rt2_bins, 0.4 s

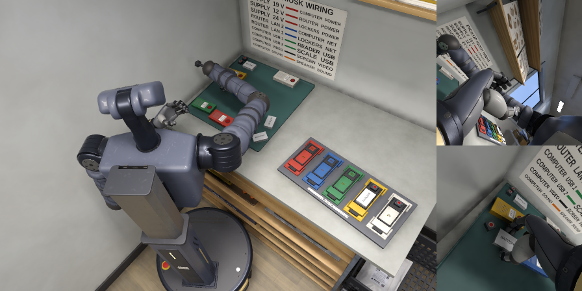R 684 -152 23, 0 0 -100, 82 -57 0, 50, tips 15 14 125, 24 79 126, 6 79 125, -10 40 66, -22 39 60. L 268 -23 281, -52 -77 38, -85 41 -34, 52, tips 15 -14 124, 21 -80 125, 4 -80 125, -12 -81 122, -27 -83 109. Base. Camera -494 -379 1154, 57 17 -80, 9 -99 -15

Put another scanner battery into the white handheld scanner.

0 128 128 128 128 128 128 157 128 133 128 128 123 128 128 123 128 128 128 128 128 128 128 128 128 128 128 128 128 117 128 128 128 128 128 128 128 128 128 128 128 128 128 128 128 128 128 128
